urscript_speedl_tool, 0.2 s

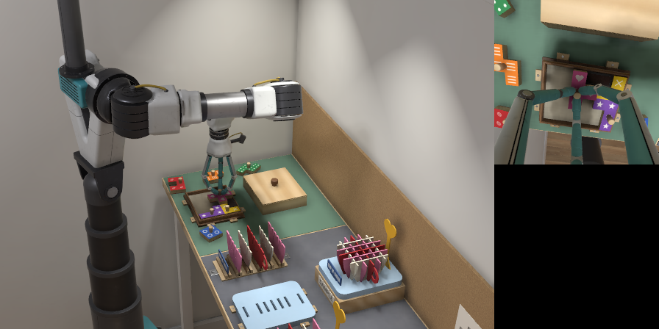R -88 1323 1967, -1 100 0, -2 0 -100, 8, tips 0 -9 199, 9 6 199, -10 6 199. Base. Camera 1375, 0 53 85, 100 0 0

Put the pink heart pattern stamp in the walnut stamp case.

speedl(in_tool([-0.004, 0.000, 0.023, 0.00, 0.00, 0.00]), a=5)
rq_move(255)
set_thumb([0.000, 0.000, 0.000])
set_index([0.000, 0.000, 0.000])
set_middle([0.000, 0.000, 0.000])
set_base([0.000, 0.000, 0.00])
